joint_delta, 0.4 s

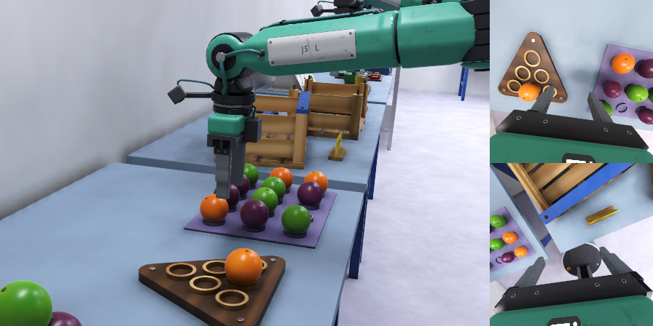R joints 93 10 -82 86 -87 98 -103, 575 52 265, 0 0 -100, 0 -100 0, 110. L joints 99 80 -108 76 94 -81 9, 522 695 130, 0 0 -100, 23 -97 0, 68. Torso joints 683. Camera 70 1473 415, 46 -85 -27, -87 -49 4

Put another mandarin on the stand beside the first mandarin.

R500500500501500500501500 L480407514492512507582500
